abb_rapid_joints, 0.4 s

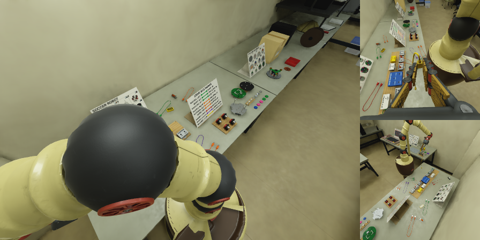R joints -60 7 17 104 -21 102 -21, 271 220 549, -7 -80 -59, -100 8 1, 15. Torso joints 360. Base. Camera 28 144 1083, 44 -42 -79, -69 -72 0
MoveAbsJ [-59.6,7.4,16.7,104.2,-20.7,101.6,-20.6], vmax, fine, tool0;
g_MoveTo 14.7;
Set_torso [359.7];
Set_base [0.0,0.0,0.0];

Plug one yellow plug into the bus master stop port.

g_MoveTo 0.0;
Set_base [0.1,-0.1,0.0];
